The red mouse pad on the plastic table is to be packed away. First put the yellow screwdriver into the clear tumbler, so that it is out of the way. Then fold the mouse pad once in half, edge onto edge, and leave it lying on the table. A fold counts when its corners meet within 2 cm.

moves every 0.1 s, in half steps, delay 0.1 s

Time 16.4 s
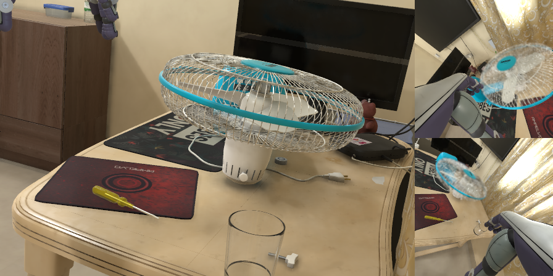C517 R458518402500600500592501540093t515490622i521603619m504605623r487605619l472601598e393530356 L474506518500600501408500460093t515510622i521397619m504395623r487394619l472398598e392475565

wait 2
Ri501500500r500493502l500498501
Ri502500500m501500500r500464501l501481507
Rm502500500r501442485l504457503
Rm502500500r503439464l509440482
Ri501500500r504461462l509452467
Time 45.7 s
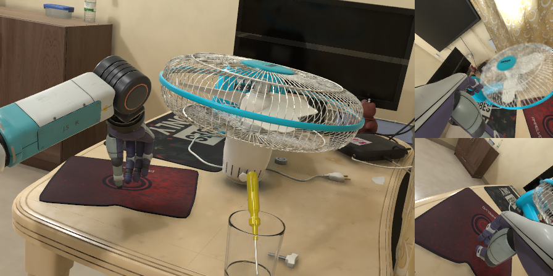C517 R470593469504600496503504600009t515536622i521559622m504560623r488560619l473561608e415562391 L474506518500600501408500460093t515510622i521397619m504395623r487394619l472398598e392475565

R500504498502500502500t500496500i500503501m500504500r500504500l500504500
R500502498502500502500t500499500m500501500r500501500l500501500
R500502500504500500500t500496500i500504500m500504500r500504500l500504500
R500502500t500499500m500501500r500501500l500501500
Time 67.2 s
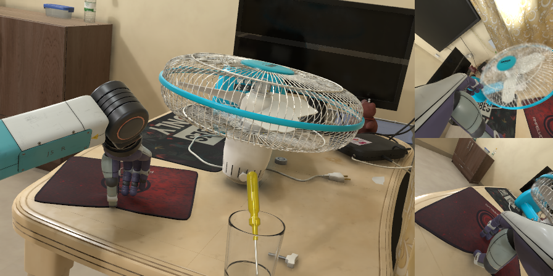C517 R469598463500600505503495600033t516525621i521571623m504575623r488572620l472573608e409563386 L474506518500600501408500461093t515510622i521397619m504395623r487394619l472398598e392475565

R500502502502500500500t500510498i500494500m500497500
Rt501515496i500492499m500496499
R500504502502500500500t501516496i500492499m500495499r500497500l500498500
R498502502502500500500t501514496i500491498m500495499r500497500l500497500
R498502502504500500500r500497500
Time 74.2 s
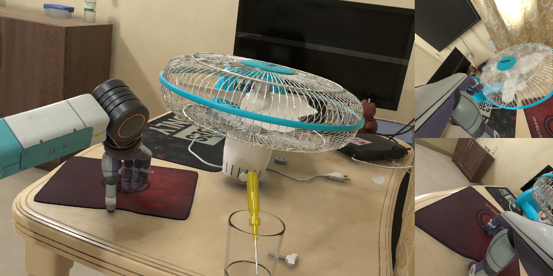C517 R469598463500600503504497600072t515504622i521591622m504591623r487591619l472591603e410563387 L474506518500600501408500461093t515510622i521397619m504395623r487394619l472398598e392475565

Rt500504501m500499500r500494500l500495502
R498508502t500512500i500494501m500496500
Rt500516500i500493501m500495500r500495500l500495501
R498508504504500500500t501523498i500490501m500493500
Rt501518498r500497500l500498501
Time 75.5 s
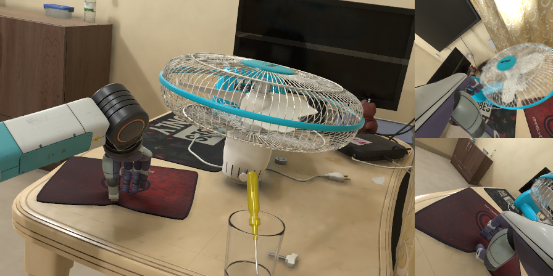C517 R469599465500600507504493600016t517538617i521568622m504571622r487574620l473576607e410564387 L474506518500600501408500460093t515510622i521397619m504395623r487394619l472398598e392475565

R500502500502500500500t500506499i499491499m500495500r500494500l500494500
R500502500504500500500i499491498m500496500r500496500l500496500
R500502500504500500500t501507498i500491498m500496500r500496500l500497500
R500504502504500500500t501508498i500490498m500495500r500496500l500496500
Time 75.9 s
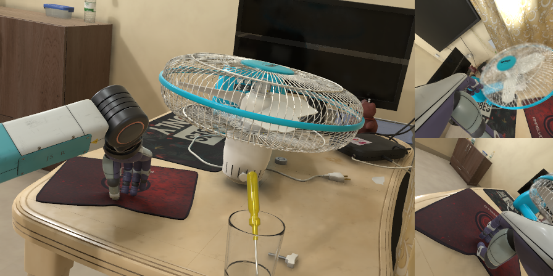C517 R469599465500600509504491600009t516541617i521565622m504565621r487565620l472567608e409564387 L474506518500600501408500461093t515510622i521397619m504395623r487394619l472398598e392475565

Ri500490498m500496499
R498504502502500500500t501508497i500490498m500496499r500498500l500497500
Rt501509497i499489498m500496499r500497500l500497500
R498504500i499489497m500496499
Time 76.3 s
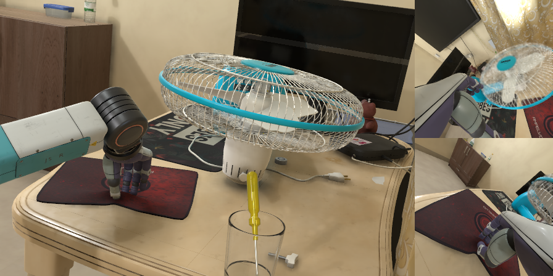C517 R470599466501599512504488599005t517543617i521563622m504562621r487561620l472563608e408565387 L474506518500600501408500461093t515510622i521397619m504395623r487394619l472398598e392475565

Rt501510496i499488497m500496499l500498500
R498504498t501511496i500488497m500496499r500497500l500498500
hold
R500502498498500500500i500487497m500496499l501498500
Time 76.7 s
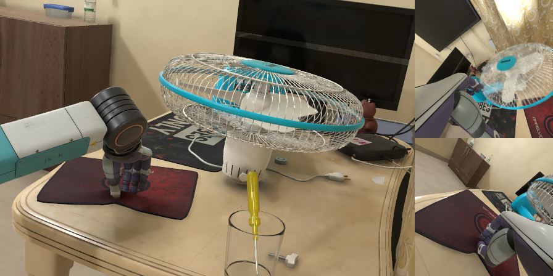C517 R470598466501599512504488599002t516544618i521562623m504559621r487558620l472560608e408565387 L474506518500600501408500460093t515510622i521397619m504395623r487394619l472398598e392475565

Rt501511495i500486496m500495499r500498500l501498500
hold
R498502498t501511495r500498500l500498500
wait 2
R498500500496500500500
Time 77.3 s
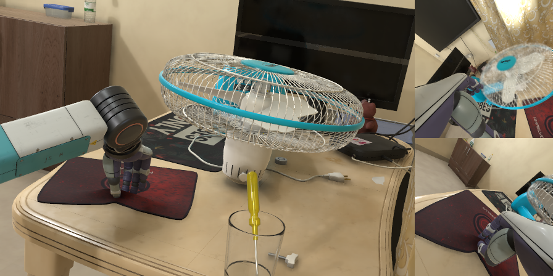C517 R470598466501599512504488599000t517544618i522561623m504558622r487556620l473557607e408565387 L474506518500600501408500461093t515510622i521397619m504395623r487394619l472398598e392475565

R498494502492500500500
R498484508488500498500
R500476514486500496500t501511495
R498472516484500494500
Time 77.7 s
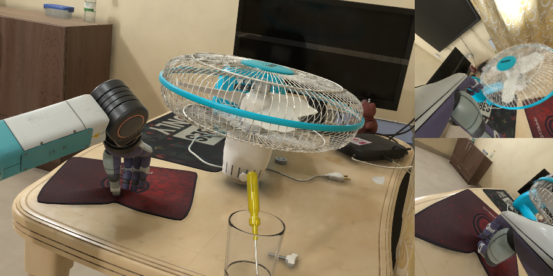C517 R469597467502600506504494600000t517544618i522560622m504558622r487555620l472557607e410564388 L474506518500600501408500460093t515510622i521397619m504395623r487394619l472398598e392475565

R498474514484500494500
R500480510488500496500
R500488506494500498500
R498494504498500500500
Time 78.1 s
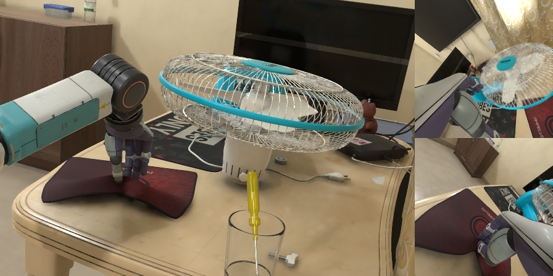C517 R470592469505600495504505600000t517544618i522560622m504558622r487555620l472557607e415561391 L474506518500600501408500460093t515510622i521397619m504395623r487394619l472398598e392475565

hold
hold
hold
R498484514494500496500
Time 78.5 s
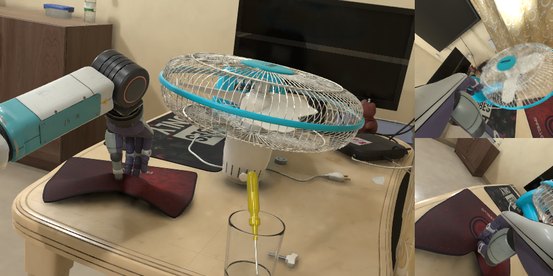C517 R470591469505600494504506600000t517544618i522560622m504558622r487555620l472557607e416561391 L474506518500600501408500461093t515510622i521397619m504395623r487394619l472398598e392475565

R499468530488502492500
R500460550484502488500
R500462566484502484500
R500478574488502484500
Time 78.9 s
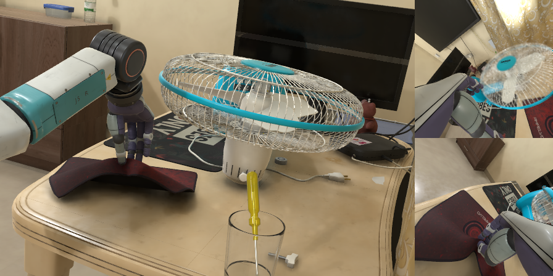C517 R470584477512598484506515599000t517544618i522560622m504558622r487555620l472557607e421560397 L474506518500600501408500460093t515510622i521397619m504395623r487394619l472398598e392475565

R498496576494500484500
R498518572506498484500
R500534564518496485500
R499544546522494489500
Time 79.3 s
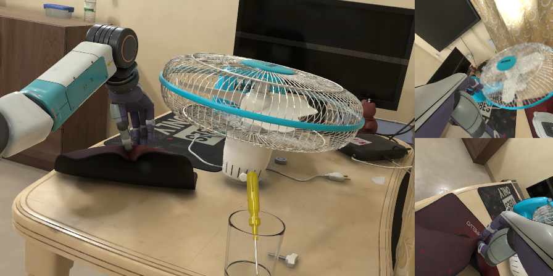C517 R470586494523596483507515599000t516544618i522560622m504558622r487555620l472557607e426562410 L474506519500600501408500460093t515510622i521397619m504395623r487394619l472398598e392475565

R499544530522494493500
R501534518516496498500
R500522512510498500500
R500510506506498500500
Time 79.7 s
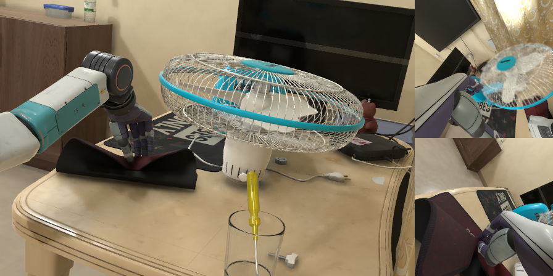C517 R471594501527596497504502600000t516544618i522560622m504558622r487555620l472557607e421568411 L474506518500600501408500461093t515510622i521397619m504395623r487394619l472398598e392475565

hold
hold
hold
hold
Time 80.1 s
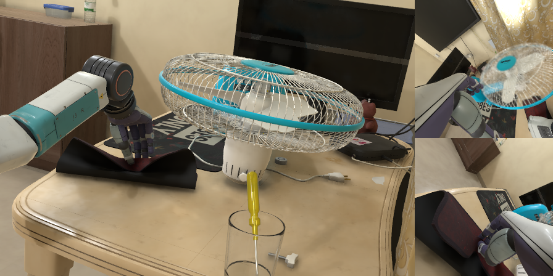C517 R471595501528596499504500600000t516544618i522560622m504558622r487555620l472557607e420569410 L474506518500600501408500461093t515510622i521397619m504395623r487394619l472398598e392475565

hold
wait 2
R500502500504500500500t502515493i498486496m501494498
R500504500510498500500t503520489i498482494m501493497
R500508500516496500500t503522488i498481493m501492497r500499500l500499500
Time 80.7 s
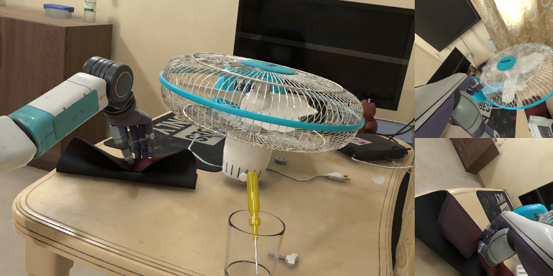C517 R471595501527596501503498600000t516545618i521560622m504558622r487555620l472557607e419569410 L474506518500600501408500460093t515510622i521397619m504395623r487394619l472398598e392475565

R500510500520496497500i499480493m500491497r500498500
R500508500518496497500e476514487
R502504498512498500500t504519490i501481494m500492497
R500502502t503514493i501484495m501494497r500498499l500499500
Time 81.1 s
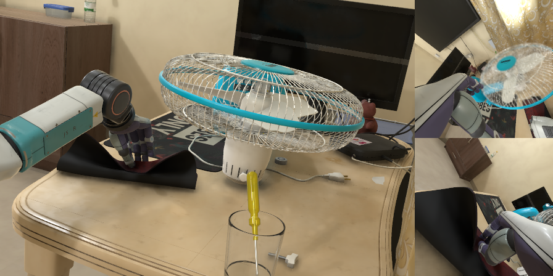C517 R471597502528595514500485599000t515545618i520561622m503557623r487554620l472556607e415571407 L474506518500600501408500461093t515510622i521397619m504395623r487394619l472398598e392475565

R500500506502500500500t502512495i500486496m501495498
R498500508t501507497i499490497m501497498r500501500l500501500
R498500506t499498502i499495499m500500499r500505500l500505501
R498498506t499488503i500503500m500506500r501507500l500508501
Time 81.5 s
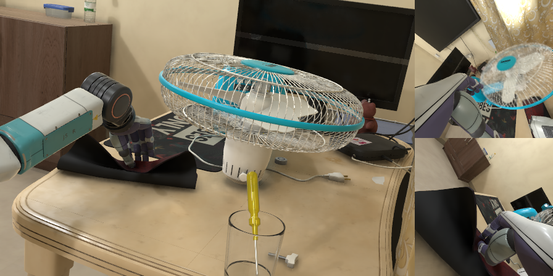C517 R471597503528595516500483599000t516544618i521560622m504557623r487554620l472556607e414572407 L474506518500600501408500461093t515510622i521397619m504395623r487394619l472398598e392475565

R500498506t499490503i500501500m500503500r500506500l500506500
R500500506t500487503i500505501m500506501r500507500l500507500
R500498506i500501500m500501500r500503500l500504500
R500498506t500488502i500504500m500504500r500505500l500505500
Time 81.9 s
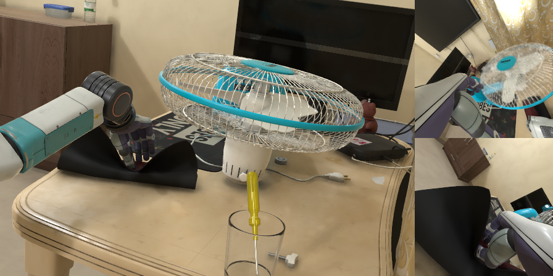C517 R471597505528595516500483599013t515535621i521563623m504563623r487562620l472564608e415572408 L474506518500600501408500460093t515510622i521397619m504395623r487394619l472398598e392475565

R500500506t500491502i500501500m500501500r500501500l500501500
R500500506t500488501i500504500m500504500r500504500l500504500
R500500504t500490501i500502500m500502500r500502500l500502500
R500500506t500488500i500505500m500505500r500505500l500505500
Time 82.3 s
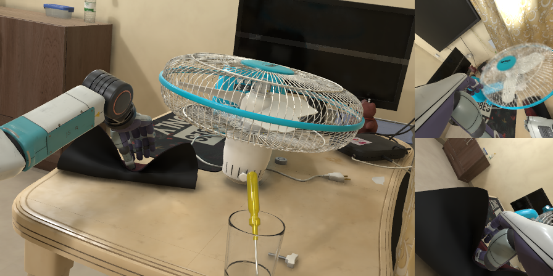C517 R471596506528595516500483599023t515528622i521566623m504566623r487566620l472568608e415572410 L474506518500600501408500460093t515510622i521397619m504395623r487394619l472398598e392475565

R500500506t500486500i500507500m500507500r500507500l500507500
Rt501485500i500508500m500508500r500508500l501507499
Rt501487500l500505499
hold
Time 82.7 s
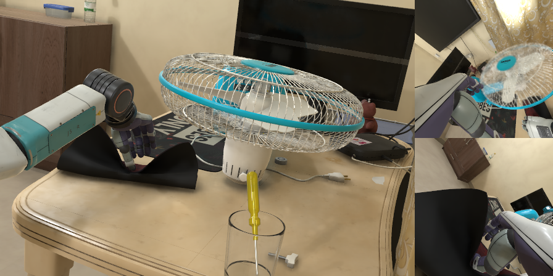C517 R471596507528595516500483599041t515517621i521574623m504574623r487574620l473575608e416572411 L474506518500600501408500460093t515510622i521397619m504395623r487394619l472398598e392475565

hold
Rt501495501
Rt501497501
Rt501498501
Rt501499501
Rt501499500
Rt501500500
Rt502500500
R498502500t502501500
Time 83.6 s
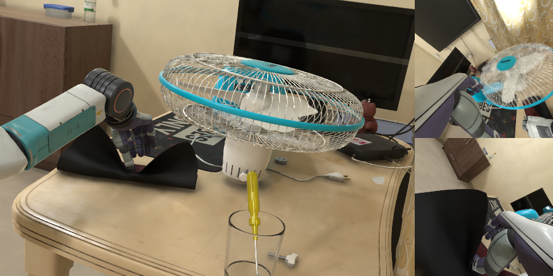C517 R471596507528595516500483599044t515516621i521575623m504575623r487575620l472577607e416572411 L474506518500600501408500461093t515510622i521397619m504395623r487394619l472398598e392475565

R498500500t502502500
R498498502t502503500
R498492504
R500490510t501503501
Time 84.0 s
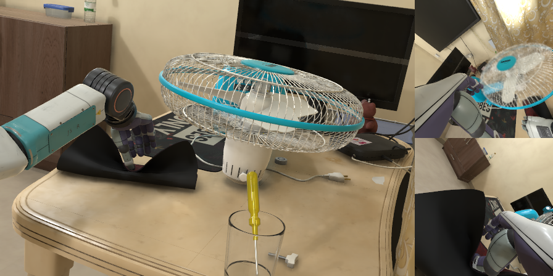C517 R471596507528595516500483599041t516519621i521575623m504575623r487575620l472577607e416572411 L474506518500600501408500460093t515510622i521397619m504395623r487394619l472398598e392475565

R500492516
R501496520
R501496522
R499498520t499500500
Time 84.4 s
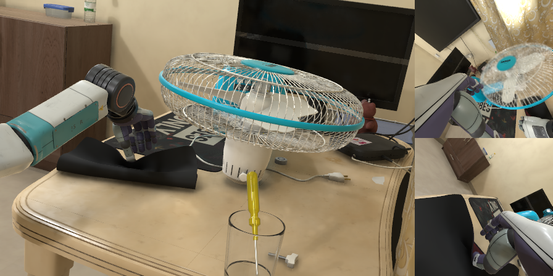C517 R471594511528595516500483599039t516521622i521575623m504575623r487575620l472577607e417572413 L474506518500600501408500460093t515510622i521397619m504395623r487394619l472398598e392475565

R498498512
R500498506t499499500
hold
hold
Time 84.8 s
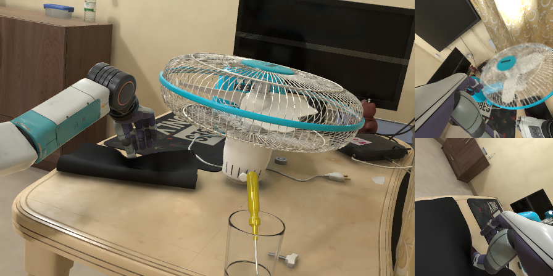C517 R471594513528595516500483599039t515521622i521575623m504575623r487575620l472577607e418572416 L474506518500600501408500461093t515510622i521397619m504395623r487394619l472398598e392475565

hold
R500496502
R500492504t499499500
R498488506
R498482508t500499500
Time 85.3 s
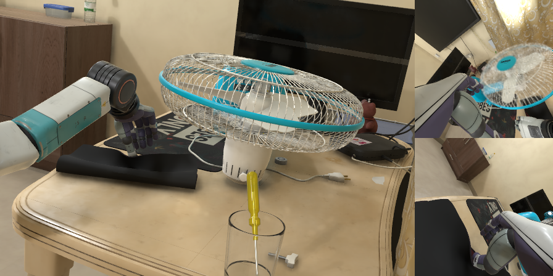C517 R471593514528595516500483599040t515520622i521575623m504575623r487575620l472577607e418572417 L474506518500600501408500461093t515510622i521397619m504395623r487394619l472398598e392475565

R498474508
R494470506
R490466502
R488464498
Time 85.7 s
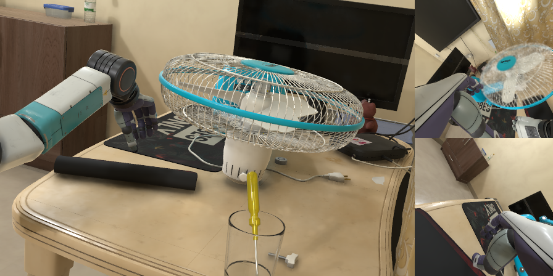C517 R470588516528595516500483599040t515520622i521575623m504575623r487575620l472577607e420571418 L474506518500600501408500460093t515510622i521397619m504395623r487394619l472398598e392475565

R492472496
R494482498
hold
hold
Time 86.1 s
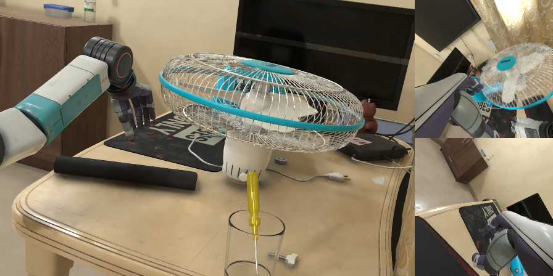C517 R469582515528595516500483599040t515520622i521575623m504575623r487575620l472577607e421569418 L474506518500600501408500461093t515510622i521397619m504395623r487394619l472398598e392475565

hold
R496494488
R491486474
R487478456
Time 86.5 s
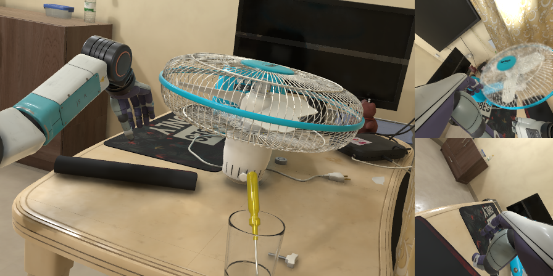C517 R468581513528595516500483599040t515520622i521575623m504575623r487575620l472577607e421569417 L474506518500600501408500461093t515510622i521397619m504395623r487394619l472398598e392475565

R484474438t500498500i500502500m500502500r500502500l500502500
R484474424t500497500i500503500m500503500r500503500l500503499
R483478416t500498500i500501500m500501500r500502500l500502500
R485480410t500496500i500504500m500504500r500504500l500504499e472480421
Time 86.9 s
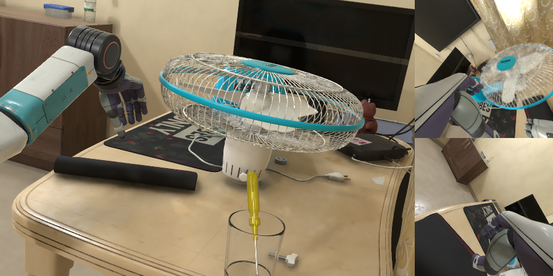C517 R465576499528594516500483599044t515518622i521577623m504577623r487577620l472579607e419567405 L474506518500600501408500461093t515510622i521397619m504395623r487394619l472398598e392475565

R487482408t500499500i500501500m500501500r500501500l500501500
R487484406t500496500i500504500m500504500r500504500l500504499
R487484406t500499500i500501500m500501500r500501500l500501500
R487486412t500496500i500504500m500504500r500504500l500504499
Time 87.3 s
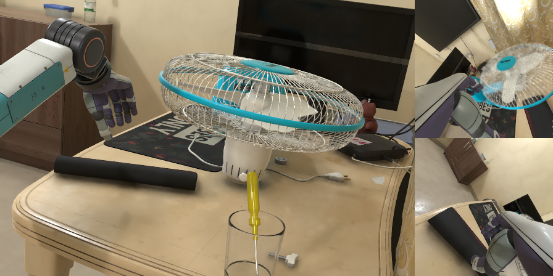C517 R462572478528594516500483598050t515515622i521580623m504580623r487580620l472582606e411561386 L474506518500600501408500461093t515510622i521397619m504395623r487394619l472398598e392475565

R490486422t500499500i500501500m500501500r500501500l500501500
R492490444t500496500i500504500m500504500r500504500l500504499e469472457
R495494466t500493500i500507500m500507500r500507500l500506498e481486477
R498496484t500492500m500508500r500508500l500507498e492494490
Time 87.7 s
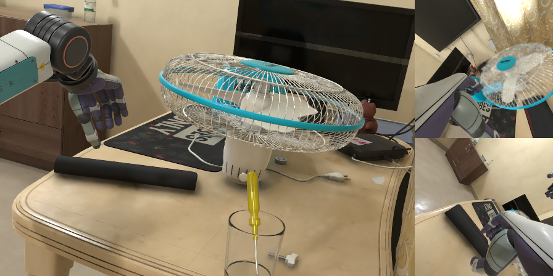C517 R460570463528594517500483598056t515512622i521583623m504583623r487584620l472585606e402552371 L474506518500600501408500461093t515510622i521397619m504395623r487394619l472398598e392475565

R500498494i500505500
Rm500502500
hold
hold
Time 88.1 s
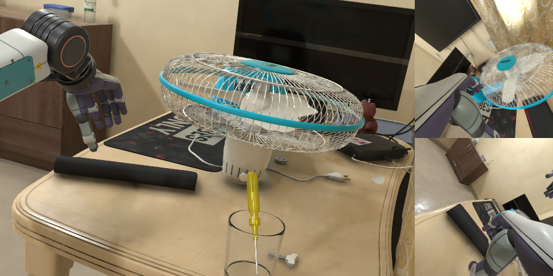C517 R460569462528595516500483599070t515505622i521590623m504590623r487590620l472591604e401551370 L474506518500600501408500461093t515510622i521397619m504395623r487394619l472398598e392475565

hold
hold
hold
hold
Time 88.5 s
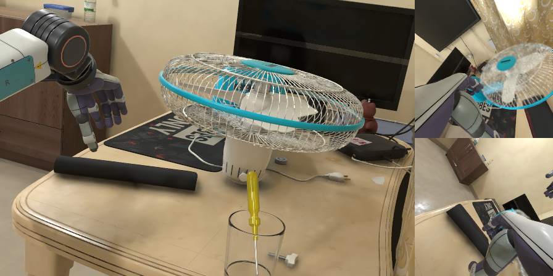C517 R460569462528595516500483599070t515505622i521590623m504590623r487590620l472591604e401551370 L474506518500600501408500461093t515510622i521397619m504395623r487394619l472398598e392475565

hold
hold
hold
hold
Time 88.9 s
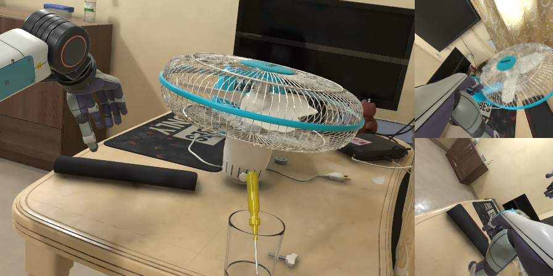C517 R460569462528595516500483599070t515505622i521590623m504590623r487590620l472591604e401551370 L474506518500600501408500461093t515510622i521397619m504395623r487394619l472398598e392475565

done
